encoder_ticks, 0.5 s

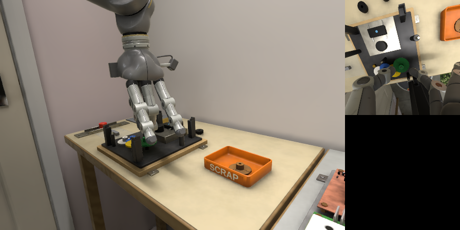R joints -61 40 -86 121 24 76 50, 486 -49 886, 1 0 -100, -48 -88 0, 35, tips 0 -30 176, 30 125 157, 0 28 178, -30 123 159. Torso joints 625. Camera 138 -383 1028, 79 56 -25, 57 -82 -7
1349,2502,1065,3424,2322,2911,2619,35,0,-30,176,30,125,157,0,28,178,-30,123,159,625

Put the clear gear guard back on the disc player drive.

1335,2489,1058,3415,2300,2920,2610,47,0,-39,176,30,125,157,0,37,178,-30,125,157,625
